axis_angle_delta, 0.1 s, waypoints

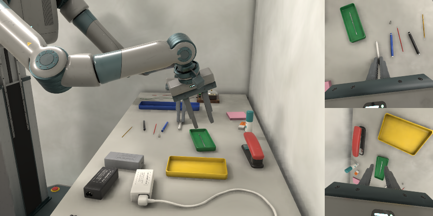R 791 -151 109, 19 36 -91, -89 -33 -32, 40. L 666 84 17, 5 -36 -93, -99 -15 0, 8. Camera 924 -1041 454, -27 91 -32, 96 28 -2

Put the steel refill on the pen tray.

right position: 0.0 0.0 0.0; rotation: -0.40 0.82 -0.41 0.2
left position: 0.0 0.1 0.0; rotation: 0.77 0.24 0.59 0.1; gripper: 0.0
